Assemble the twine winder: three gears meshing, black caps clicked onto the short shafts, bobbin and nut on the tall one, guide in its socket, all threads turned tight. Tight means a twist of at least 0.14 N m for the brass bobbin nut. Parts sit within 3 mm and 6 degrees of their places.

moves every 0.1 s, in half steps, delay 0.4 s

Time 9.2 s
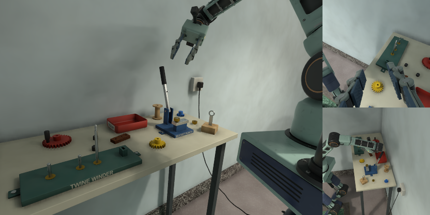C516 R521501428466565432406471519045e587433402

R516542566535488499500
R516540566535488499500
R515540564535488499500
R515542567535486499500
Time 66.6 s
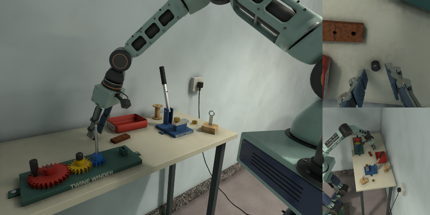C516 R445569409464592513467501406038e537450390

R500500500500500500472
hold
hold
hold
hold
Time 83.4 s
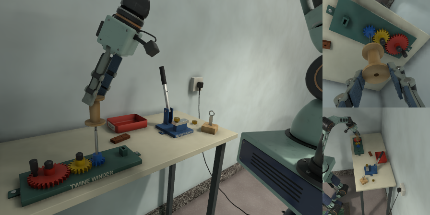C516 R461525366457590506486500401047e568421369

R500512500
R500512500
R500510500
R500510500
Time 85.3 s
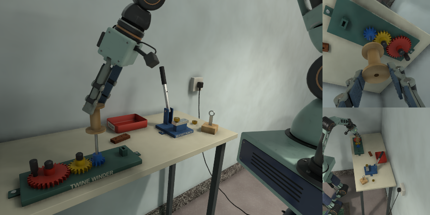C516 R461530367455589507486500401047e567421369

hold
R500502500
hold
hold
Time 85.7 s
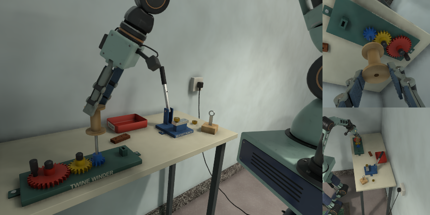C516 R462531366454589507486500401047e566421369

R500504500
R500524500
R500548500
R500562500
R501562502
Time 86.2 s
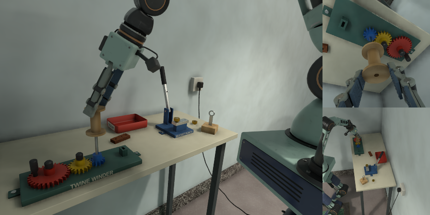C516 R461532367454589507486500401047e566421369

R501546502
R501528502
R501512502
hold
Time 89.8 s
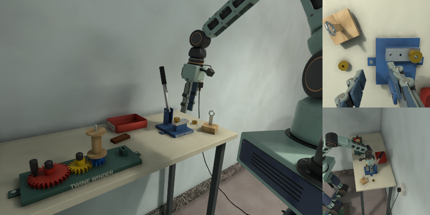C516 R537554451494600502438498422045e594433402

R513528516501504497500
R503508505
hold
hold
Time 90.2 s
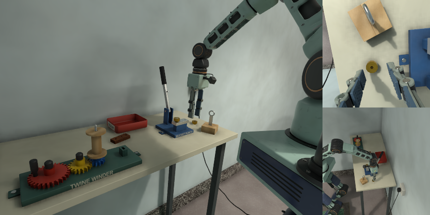C516 R546565462500600500432500427045e593442411

R501512497
R501522494
R500524496
R500520500
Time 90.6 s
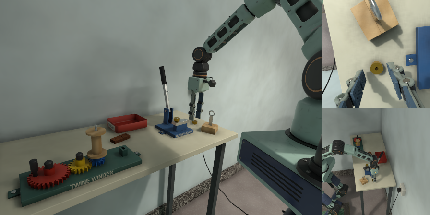C516 R547566463500600500431500427045e593442412

hold
hold
hold
R499500498500500500472
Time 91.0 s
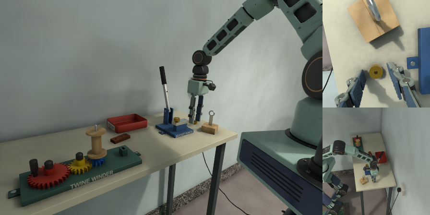C516 R547571462500600500431500427045e592444414

hold
hold
hold
hold
hold
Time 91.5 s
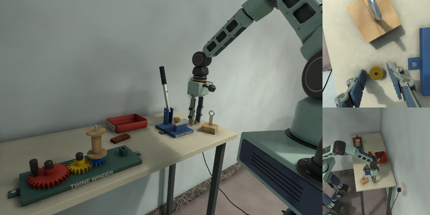C516 R547571462500600500431500427041e592444414

hold
hold
R496474493500494500490
R487448484500488500500
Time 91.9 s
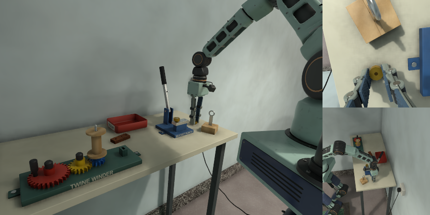C516 R547571462500600500431500427024e592444414

R470434465500480500500
R452436445500474500500e496466464
R439442432500468500500
R437452429499466498500
R432460425497466499500
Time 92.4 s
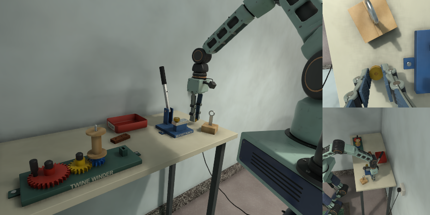C516 R545564460500600500436500423023e593439409

R433466422498466501500
R433470422500464500500
R433474422500462500500
R431476423498462501500
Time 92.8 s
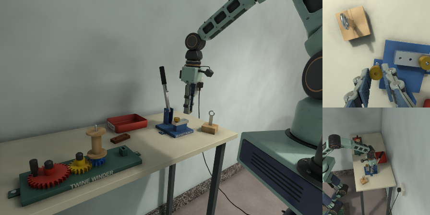C516 R532552446501600501456501410023e589433401

R434480424498464501500
R434482424498464501500e472504497
R432482425500462500500e469506501
R434484424500464500500
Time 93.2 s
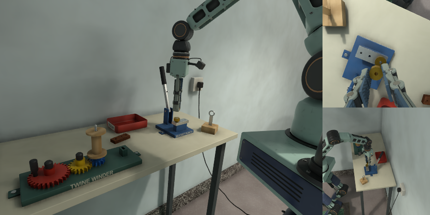C516 R517546429500600501482501402023e583430396

R432484420498464501500
R430486421498462501500
R431486423498462501500
R430486421498464501500
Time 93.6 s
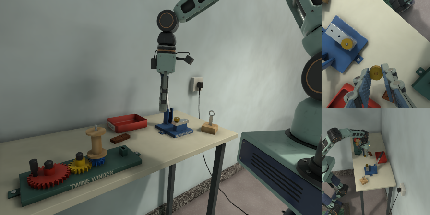C516 R502542413500600501510501400023e576431395

R431486419501464502500
R430486417501466502500
R429486420498468501500e438528492
R430488421498468501500e436534489
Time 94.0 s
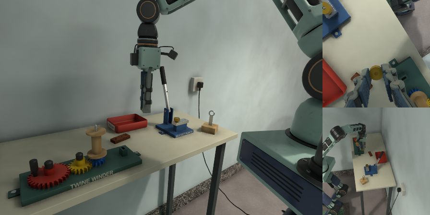C516 R487538396500600500537500407023e565434395

R434492424501470502500e436532482
R447498437501476502500
R462506456498484501500
R479508478498492501500
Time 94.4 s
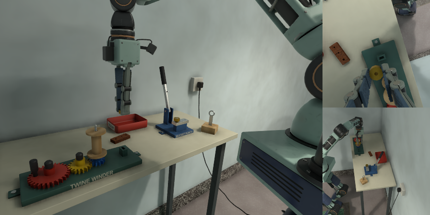C516 R471535379500600500559500420023e551440392

hold
hold
hold
hold
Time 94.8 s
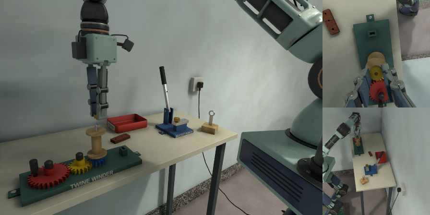C516 R460536367500600500571500430023e542445389

hold
R500502500
R499506503
R499510503
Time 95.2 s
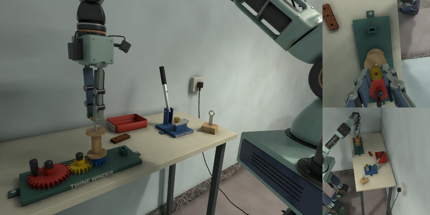C516 R460536366500600500572500430023e542445389

R501512502
R500512500
R500512500
R500512500
R500510500
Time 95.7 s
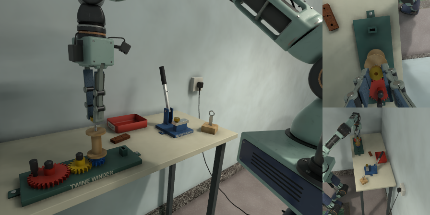C516 R460537367500600500572500430023e541445390

R500510500
R500512500
R500510500
hold
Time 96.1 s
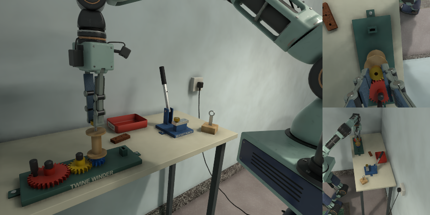C516 R460540367500600500572500430023e541446390

hold
R501502502500542500500
R501502502500584500500
R501502502502602499500
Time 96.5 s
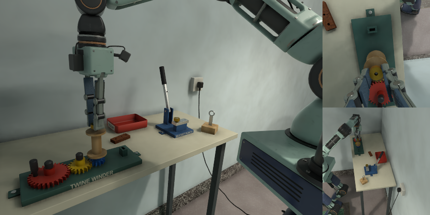C516 R460542367500600500572500430023e540447390

R500502500499602498500e499484472
R500502500499602498500
R500502500499602498500
R500502500499602498500
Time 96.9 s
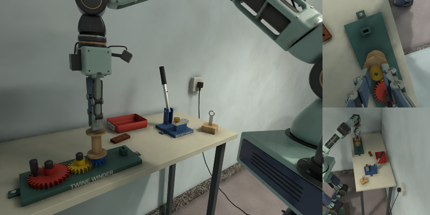C516 R460542367499600500539500408023e541443385

R500502500499602498500e498488475
R500502500500600500500
R500502500500600500500
R500502500499600498500
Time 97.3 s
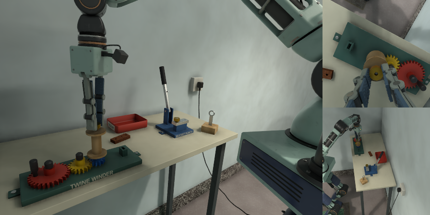C516 R460542367500600500464500407023e541440379

R500502500499602498500
R500502500500602500500e498494478
R500502500500602500500
R500502500500602500500
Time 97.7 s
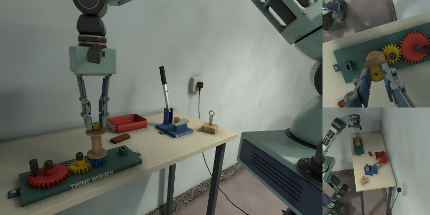C516 R460542367500600500410500457023e540437373

R498502501500602500500
R498502501500600500500
R498502501500594500500
R498502501500560500500
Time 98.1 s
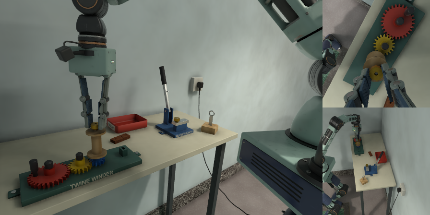C516 R460542367500600500405500532023e540435368

R498502501500522500500
hold
hold
R500500500500500500500
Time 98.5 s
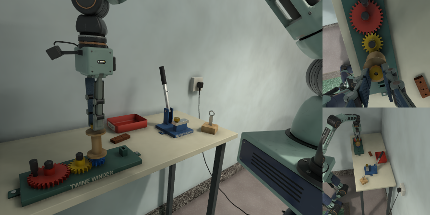C516 R460542367500600501448499585023e539434363

hold
hold
hold
R498502501500452500510
R498502501500406500500
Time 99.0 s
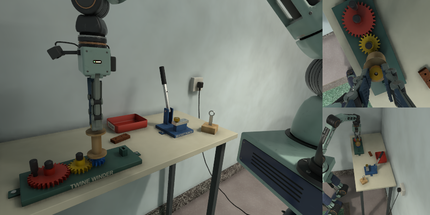C516 R460542367500600501452499588023e540434362

R498502501500390500500
R500500500500390500500
R500500500500390500500
R500500500501390502500
R500500500501390502500e503510534
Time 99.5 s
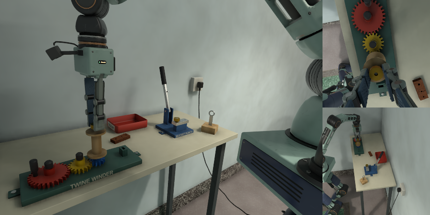C516 R460542367500600500419500558034e540435366

R500500500500390500500
R500500500500390500500
R500500500500390500500
R502500499501388502500
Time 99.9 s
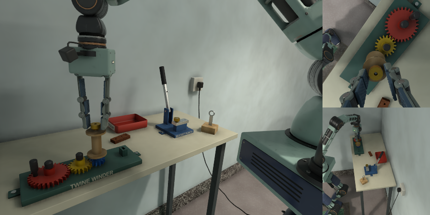C516 R460542367499600500402500480034e540437372

R500500500501390502500
R502500499502392499500e498520534
R500500500502388499500
R498500501500390500500
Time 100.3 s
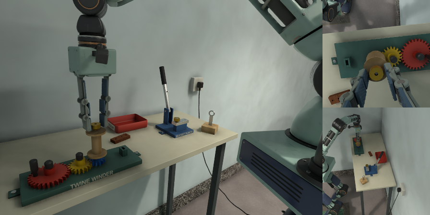C516 R460542367500600500449500414034e541439379

R500500500500392500500
R500500500500390500500
R500500500501390502500
R501500502501390502500e500526533
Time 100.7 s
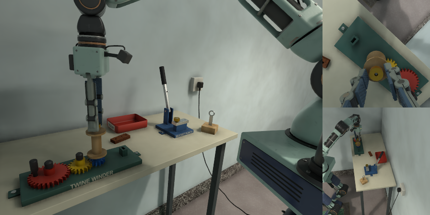C516 R460542367500600501529501404034e540444386

R502500499500390500500
R500502500500390500500
R499500498500390500500
R500500500500390500500e497530525
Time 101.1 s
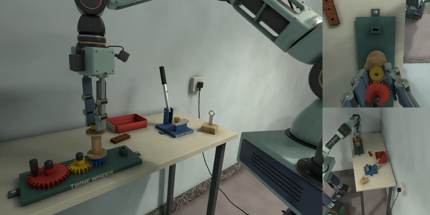C516 R460542367500600501590501456034e540448392

R500500500501404502485
R500500500500480500500
R502500499500562500500e501484487
R500500500500604500500
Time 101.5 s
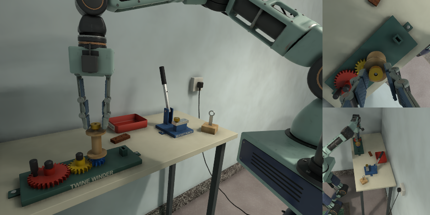C516 R460542367500600500594500535034e540455398

R501500502499612498500
R500500500499612498500e503474475
R500500500500612500492
R500500500500612500500
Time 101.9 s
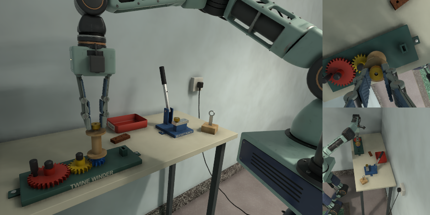C516 R460542367500600500594500533024e540453396

R500500500499612498500
R500500500499610498500e499482472
R500500500499608498500
R500500500499608498500
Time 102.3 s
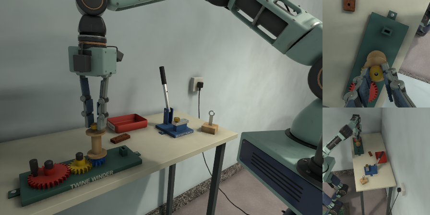C516 R460542367499600500587501452024e541447390

R500500500499610498500
R500500500499610498500
R500500500499610498500e498486475
R500500500500610500500
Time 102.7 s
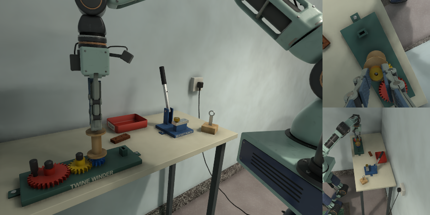C516 R460542367499600500524500403024e541442384

R500500500500610500500
R500500500500610500500
R500500500500610500500
R498502501499610498500
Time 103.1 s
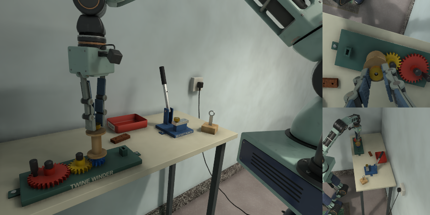C516 R460542367500600500444500417024e540439377

R498502501499610498500e498496478
R498502501500610500500
R498502501500610500500
R498502501500610500500
